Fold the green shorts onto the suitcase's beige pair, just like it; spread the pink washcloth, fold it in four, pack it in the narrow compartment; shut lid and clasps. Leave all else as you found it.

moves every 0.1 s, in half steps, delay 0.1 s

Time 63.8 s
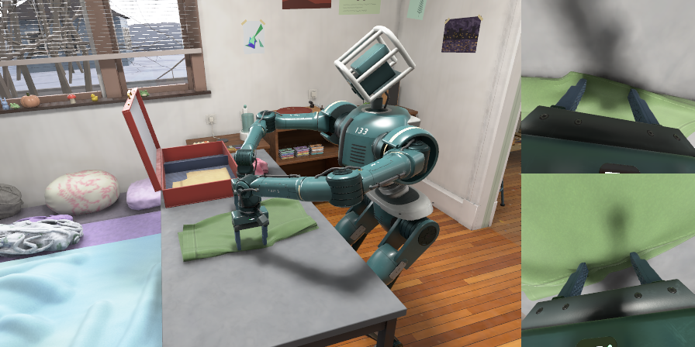C524 R482669537500600500404500472076e504601607 L487670474500600500404500472076e550600436

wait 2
R500490500 L502494499
R500482500 L503480501
R500480500 L503474501
R500486500 L504476502
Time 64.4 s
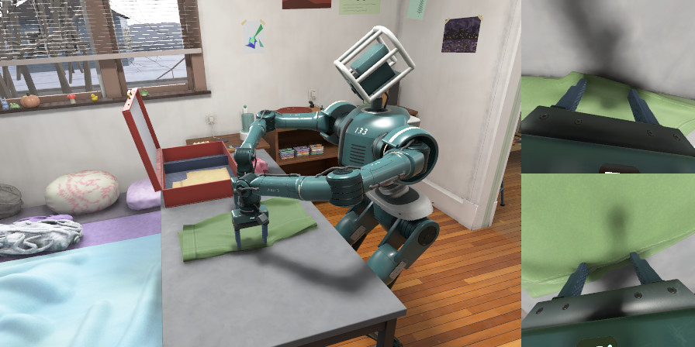C524 R481668537500600500404500472076e504600607 L487669474500600500404500472076e550600436

R500492496 L511488507
R497498490 L520496511
R497500486 L530500517
R497502483 L535500521e507490492
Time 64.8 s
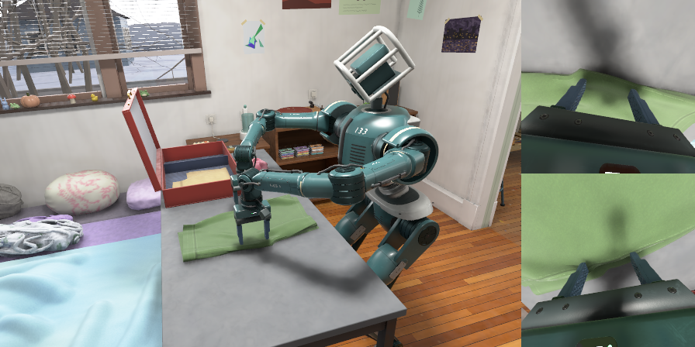C524 R481665536500600500404500473076e504599607 L490666475500600500404500472076e551598435

R498500485 L532500521
R499500489 L526500517
R499502494 L517504509
R501506497 L507508505
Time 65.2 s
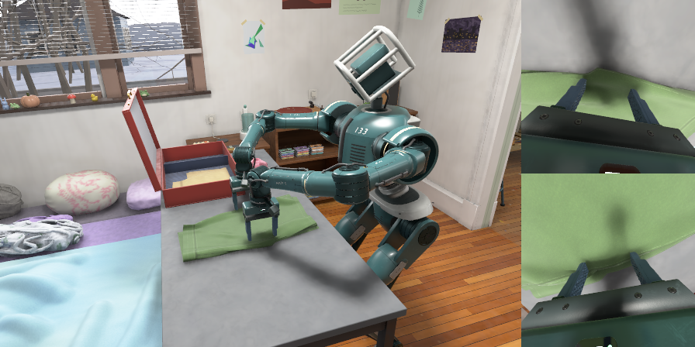C524 R481666533500600500404500472076e503599604 L496666479500600500404500472076e553597433

R500510500 L504514502
R500514500 L502518503
R500516500 L501522502
R500518500 L500522500
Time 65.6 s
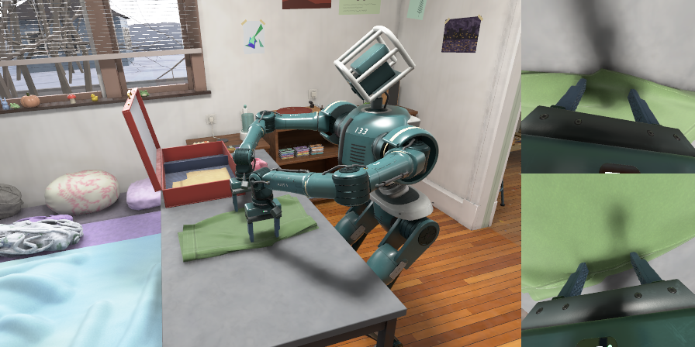C524 R481667533500600500404500472076e503600603 L497668480500600500404500472076e553598433

R500512500 L500514500
hold
hold
hold
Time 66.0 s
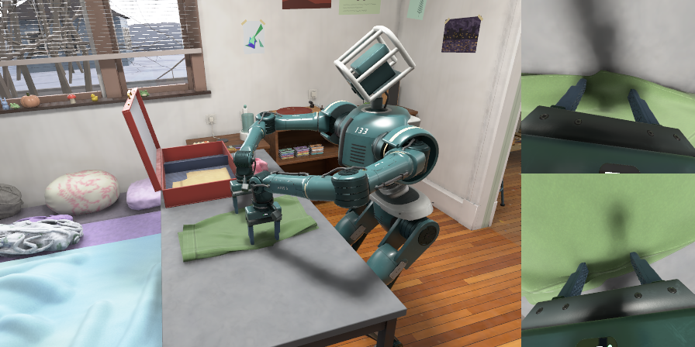C524 R481669533500600500404500473076e503601603 L497671481500600500404500472076e553599433

R500504500500500500490 L500504500499500498492
R500504500500500500490
L500504500500500500492
hold
R500504500500500500493 L502504499500500500492
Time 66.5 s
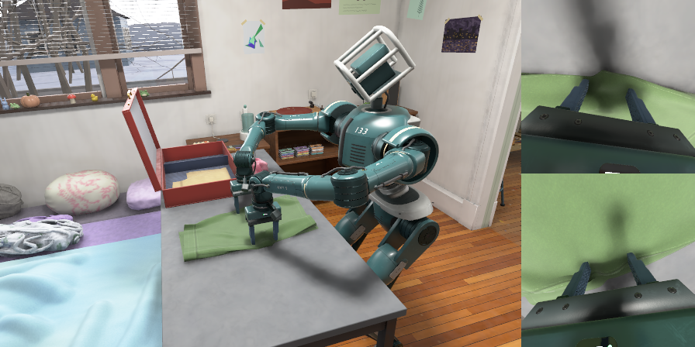C524 R481669533500600500404500472067e503601603 L497671481500600500404500472068e553599433

hold
hold
hold
R499504503502500499492 L499504498499500498492
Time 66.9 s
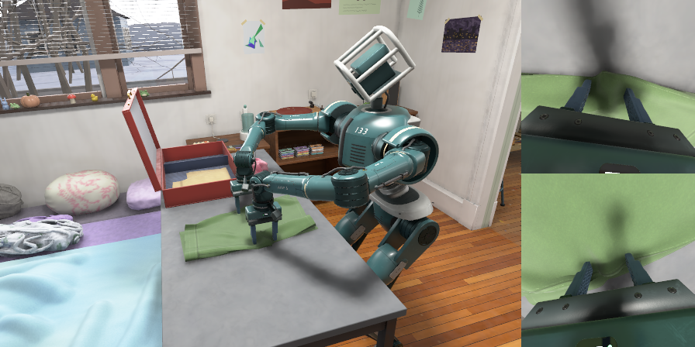C524 R481670532499600500404499472060e503601603 L497671481499600500404499472060e553599433

hold
hold
hold
R500504500500500500491 L502504499500500500491
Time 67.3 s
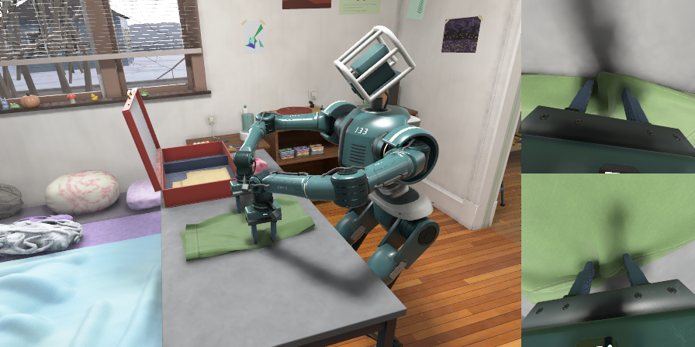C524 R481669533500600500404500472052e503601603 L497671481500600500404500473052e553599433

hold
hold
hold
R501504502500500500493 L500504500502500499493
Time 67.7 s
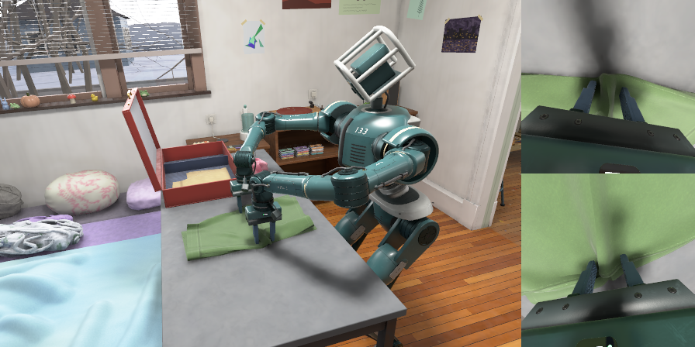C524 R481669532500600500404500472043e503601603 L497671481500600500404499473044e553599433

hold
hold
hold
R498504501501500497491 L500504500500500500490
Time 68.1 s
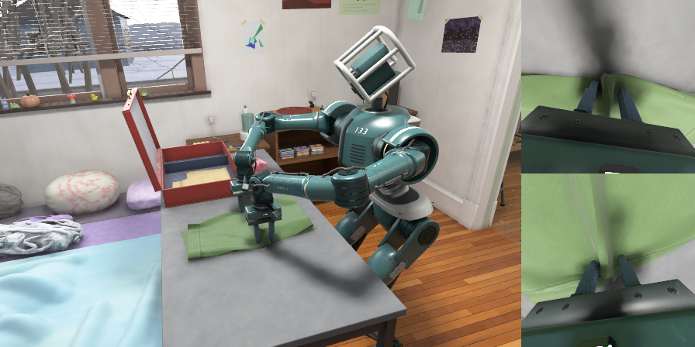C524 R481669532499600500404499472037e503601603 L497671481500600500404500473037e553599433

L500504500500500500490
R500506500500500500500 L501506497
L501506497
R501504502500500500492 L502506499499500498493
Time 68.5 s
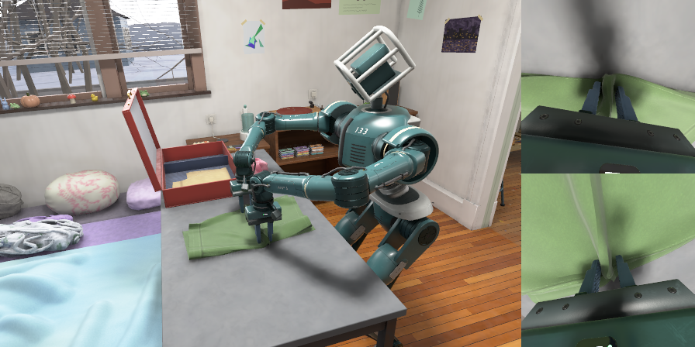C524 R481670532500600500404500472028e503602603 L497671481499600500404499473028e553599433

hold
hold
hold
R498506501502500499492 L499506498500500500490
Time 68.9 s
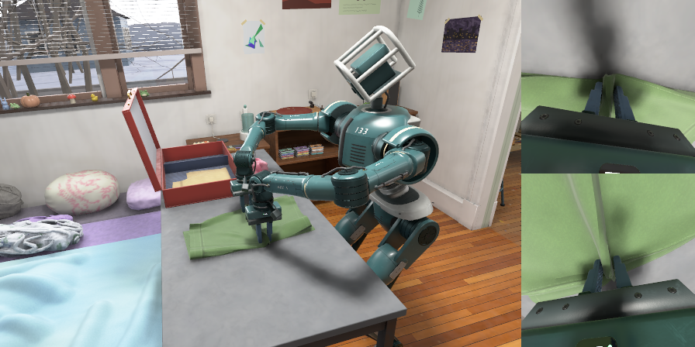C524 R481669532500600500404500472021e503601603 L497670481500600500404500473022e553599433

L499506498500500500490
hold
R501506502500500500500
R501506502500500500493 L502512499501500497492
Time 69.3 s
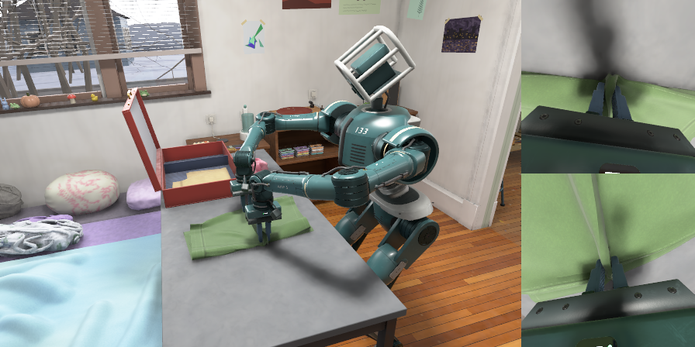C524 R481669533500600500404500472014e503601603 L497670481499600500404499473015e553599433

R498506501500500500493 L502510499501500497492
R498506501500500500495 L503512498499500498494
R498506501500500500495 L502512499500500500494
L502512499500500500494
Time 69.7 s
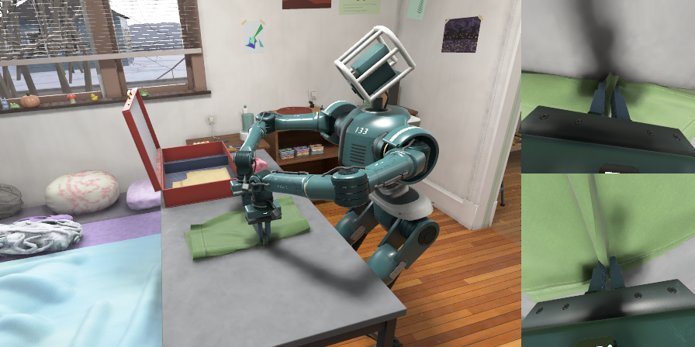C524 R481669533499600500404499472008e503601603 L497670481499600500404499473012e553599433

hold
hold
L502510496501500497500
hold
hold
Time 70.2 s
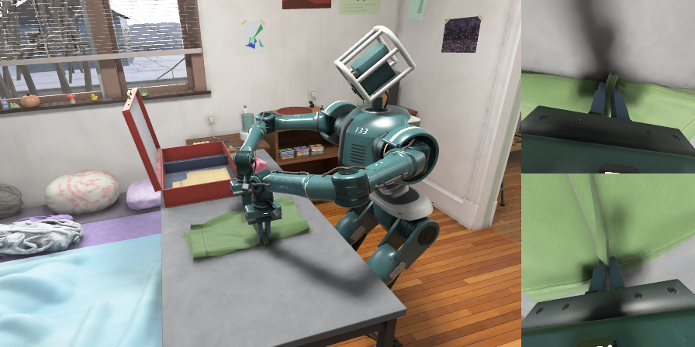C524 R481669532499600500404499472007e503601603 L497670481499600500404499473011e553599433

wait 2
R499498503 L501502497
R501490502 L499494498
R501482502 L499486498
R501476502 L499478498
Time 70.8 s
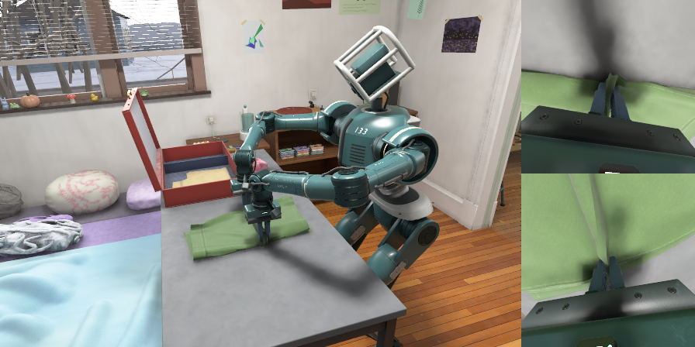C524 R481668533500600500404500472007e503601603 L497669481500600500404500473011e553599433

R500470500 L499470498
R500468500 L499468498e499476503
R501466502 L499466498e499476503
R501464502 L500462500
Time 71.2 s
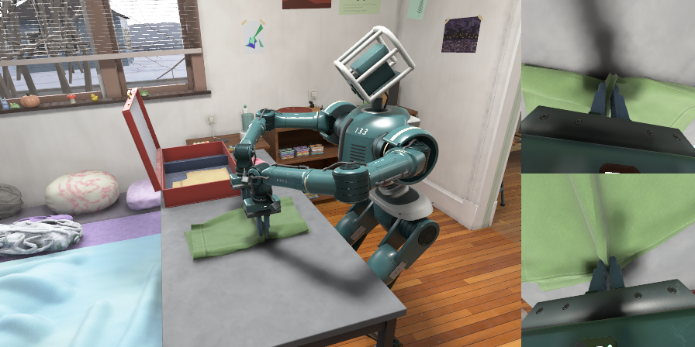C524 R481662533500600500404500472007e503598604 L497663481500600500404500473011e553596433

R501460502 L500460500
R501458502 L499458498
R498452501 L499454498
R501454502 L502454499
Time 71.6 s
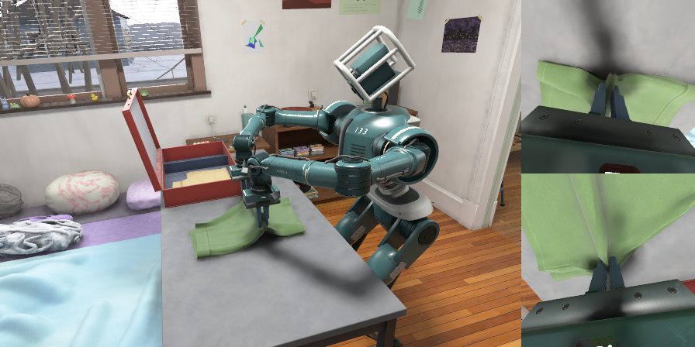C524 R482653533500600500404499472007e504594605 L497654481500600500404500473010e554592433

R501470502 L502470499
hold
L499500498
hold
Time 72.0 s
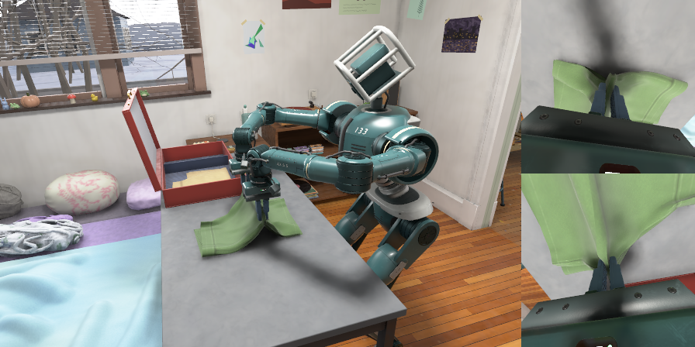C524 R482648533500600500404500472007e504591605 L497649481500600500404500473010e554589433

hold
hold
R498496501 L500496500
R498472501501500502500 L500472500499500503500
R498446501500500504500e505466501 L499446498499500505500
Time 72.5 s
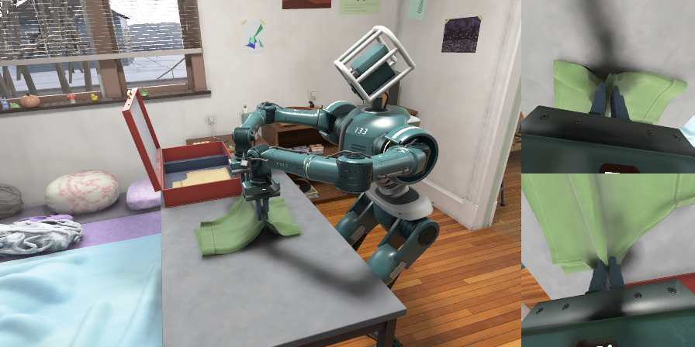C524 R482647533500600500404500472007e504591605 L497648481500600500404500473010e554589433

R500434500499500505500 L499434498497500506500
R498434501499500505500 L499434498497500506500e507460505
R496434500499500505500 L497436499497500506500
R496436500499500507500 L497436499499500505500
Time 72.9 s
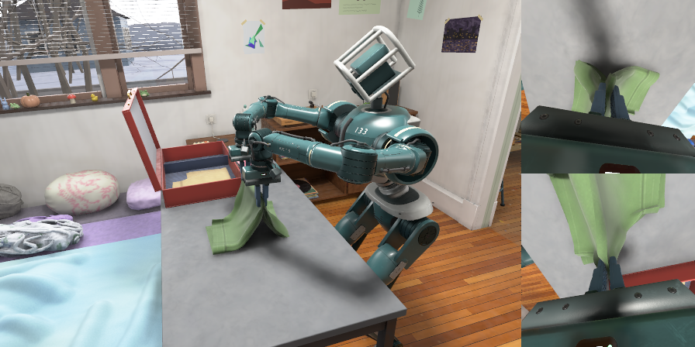C524 R481633533496600499404496472007e505585605 L496634481495600499404495473009e556583433

R496438500499500507500 L497438499499500505500
R496438500499500505500 L496438498499500505500
R496438500499500505500 L496438498497500506500
R495440499499500505500 L496440498497500506500
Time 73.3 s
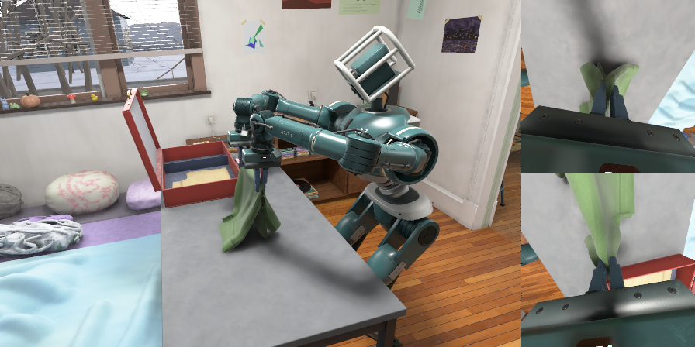C524 R481620533491600497404491472007e507579605 L495621480491600498404491473009e557577434

R495440499499500507500 L495442499497500506500
R495444499498500508500 L494444497499498505500e506470510
R492444498497500511500 L492444498498498508500
R489446497497500511500 L489446497495500512500
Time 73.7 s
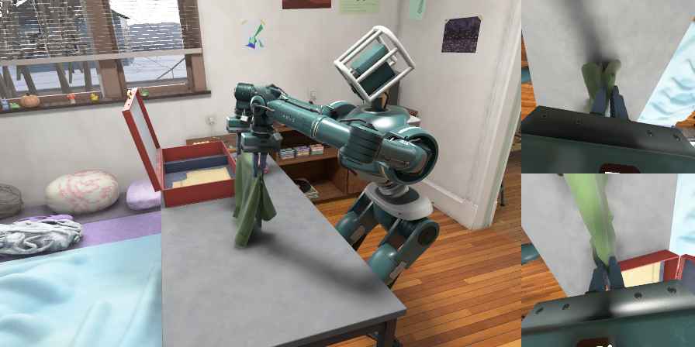C524 R480609532487599496405486473007e509573604 L494610480487599497405487473009e558571436

R485446497498500513500 L486448496496500514500
R482448496496500514500 L483448494496500514500
R478448494496500514500 L480448493496500514500
R475450493496500514500 L477448492495500512500
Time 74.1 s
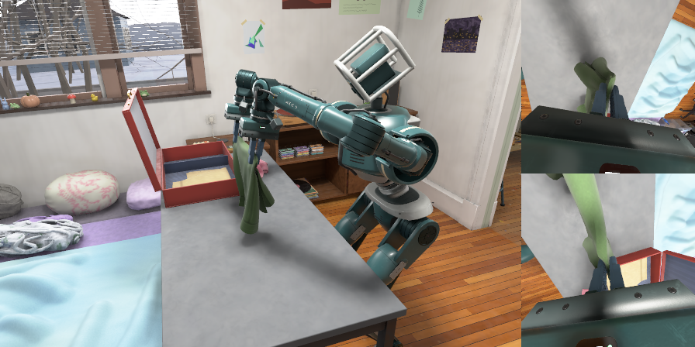C524 R476596531477597493407476473007e511568603 L491598479477597494407476473009e559566437

R473452493496500514500 L474452492495500512500
R471452493496500514500 L471452493496500514500
R471454493496500514500 L470454492496500514500e503478517
R473458493496500514500 L472458491496500514500
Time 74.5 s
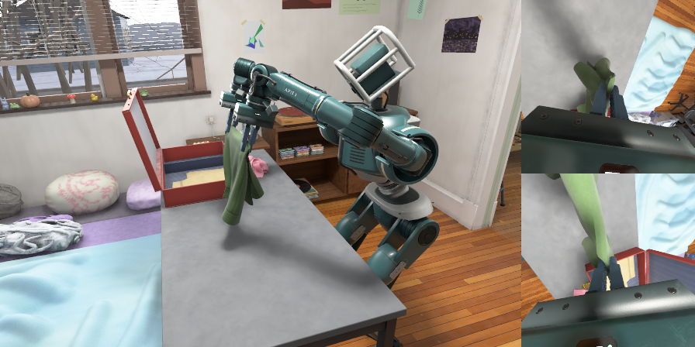C524 R470586530469595491409467474007e512564600 L485587478469595491409467474009e559563441

R481474495 L483472494
R492490498
hold
hold
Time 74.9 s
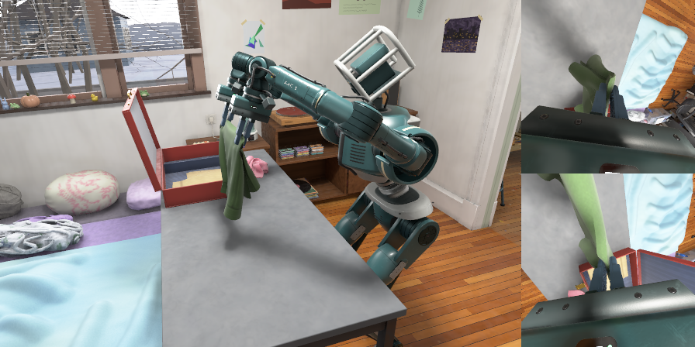C524 R467582529465593490411463474007e513562598 L482583477465593490411463474009e559560443

hold
hold
hold
hold
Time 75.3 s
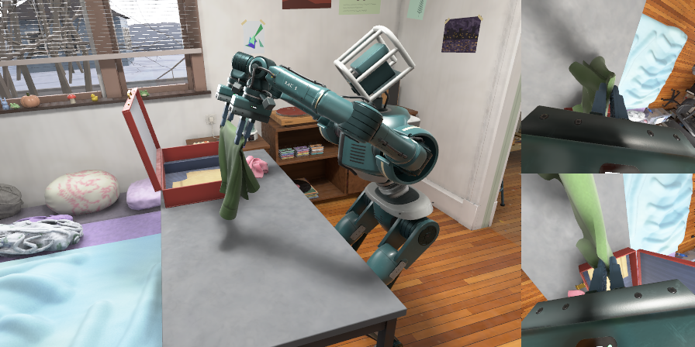C524 R467582529464593490411463474007e513562598 L482583477464593490411463474009e559560443

hold
hold
hold
hold
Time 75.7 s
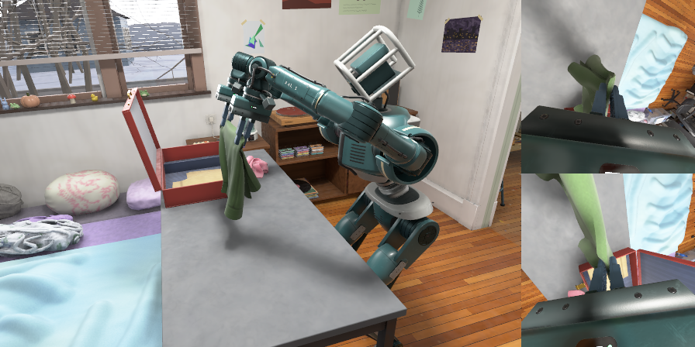C524 R467582529464593490411463474007e513562598 L482583477464593490411463474009e559560443

hold
hold
hold
hold
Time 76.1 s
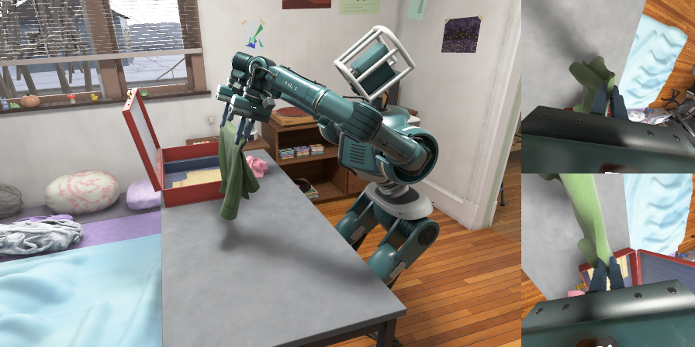C524 R467582529464593490411463474007e513562598 L482583477464593490411463474009e559560443

hold
hold
hold
hold
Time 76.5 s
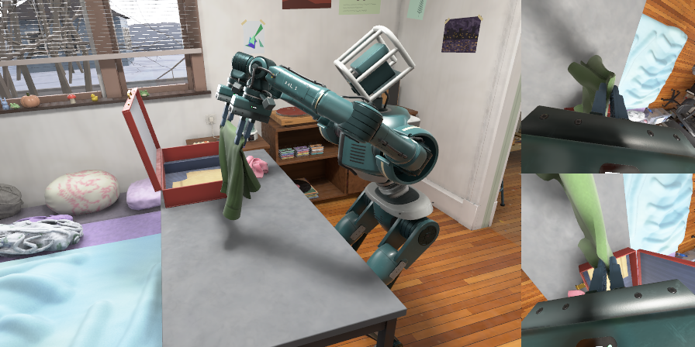C524 R467582529464593490411463474007e513562598 L482583477464593490411463474009e559560443

B500499500
B500497500
B500493500
B500490500
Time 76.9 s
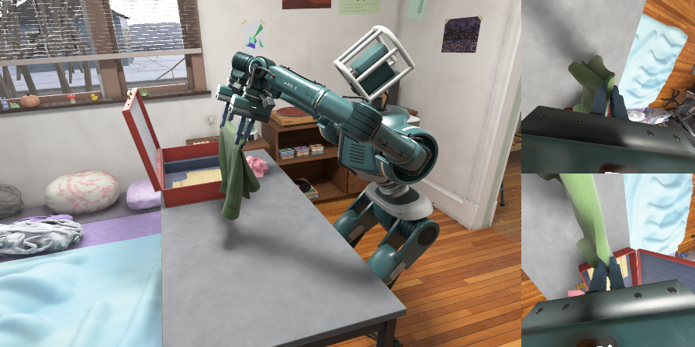C524 R467582529464593490411463474007e513562598 L482583477464593490411463474009e559560444

B500486500
B500483500
B500481501
B500478501
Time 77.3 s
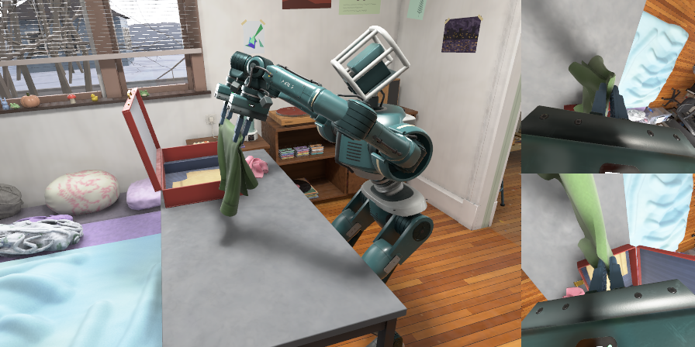C524 R465582536464593490411463474007e512562603 L480583483464593490411463474009e557560449

B500475500
B500473500
B501471500
B501468501
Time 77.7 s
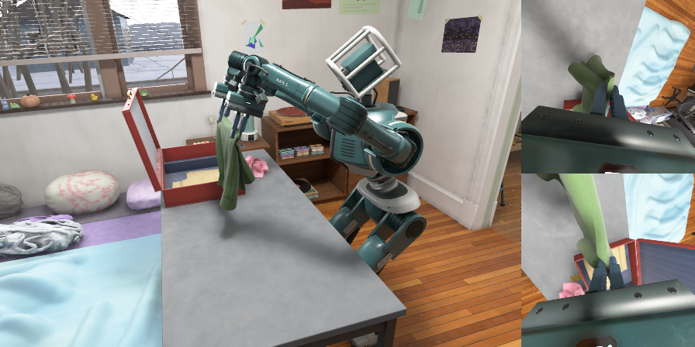C524 R463582544464593490411463474007e509562613 L478583492464593490411463474009e555560459

B500466501
B500465500
B500463500
B500462500
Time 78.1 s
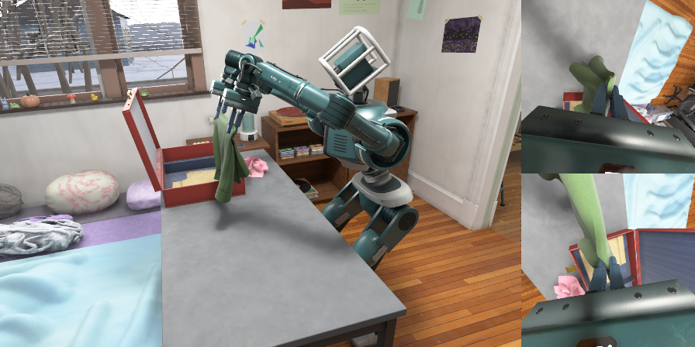C524 R458582560464593489411463474007e504562627 L473583508464593490411463474009e551560472

B500461501
B500461501
B501460501
B501460500
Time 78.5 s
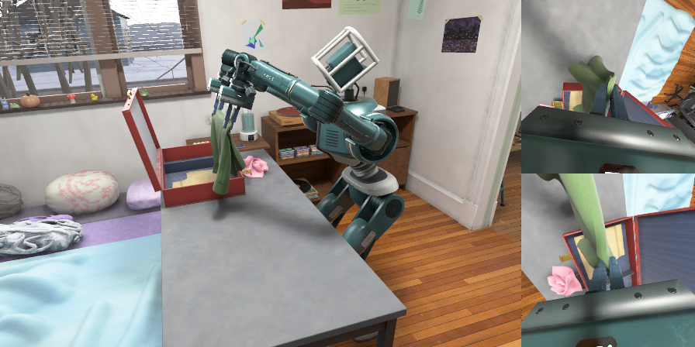C524 R454582575464593489411463474007e500562642 L469583523464593490411463474009e546560488

B500460500
B500460500
B500461501
B500462501
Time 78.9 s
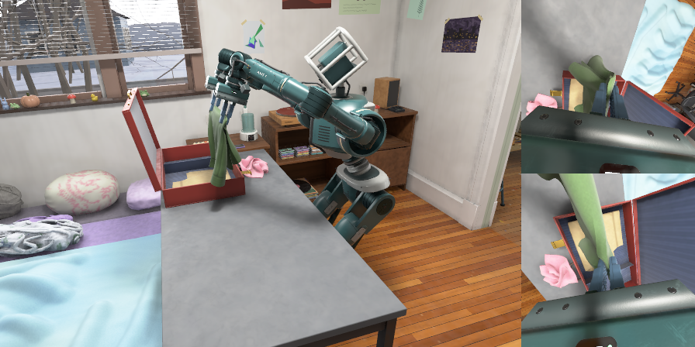C524 R449582590464593489411463474007e495562659 L465583538464593490411463474009e541560505

B500464500
B500465500
B501467500
B501469501
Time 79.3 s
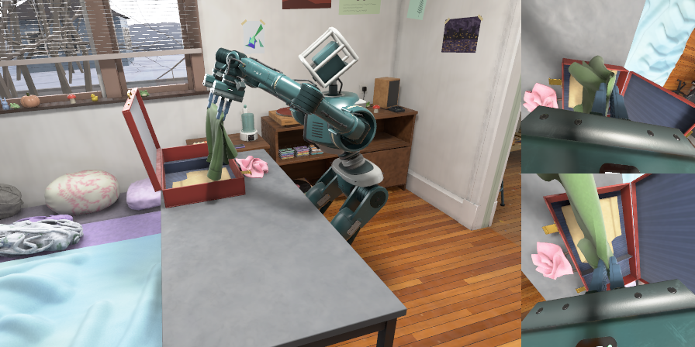C524 R444582606465593489411463474007e490562674 L460583554465593490411463474009e537560520

B500471501
B500473501
B500475500
B500478500
